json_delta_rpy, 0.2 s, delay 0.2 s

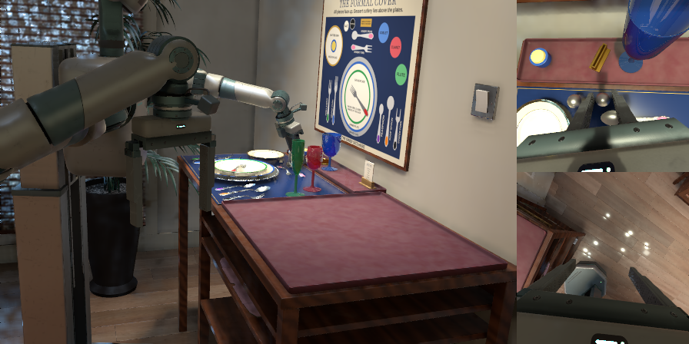R 274 -550 222, 0 0 -100, -77 -64 0, 128. L 637 659 34, 38 18 -91, 44 -90 0, 43. Base. Camera 380 -1439 532, 4 97 -26, 100 -3 4

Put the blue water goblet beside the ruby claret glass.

{"left": {"position": {"x": -3.2, "y": -0.7, "z": 9.6}}}
